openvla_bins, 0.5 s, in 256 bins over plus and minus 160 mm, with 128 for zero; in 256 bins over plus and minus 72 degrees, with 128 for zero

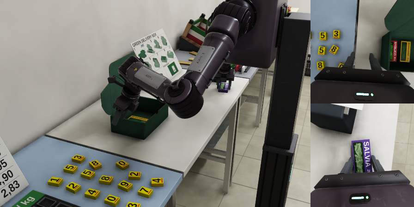R 394 -97 2087, 11 67 73, 97 10 -23, 53. L -145 62 1431, -38 75 55, 45 -37 82, 44. Base. Camera 783, 0 -91 -41

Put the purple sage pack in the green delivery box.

99 111 91 128 123 126 119 128 128 128 128 128 128 102 128 128 128
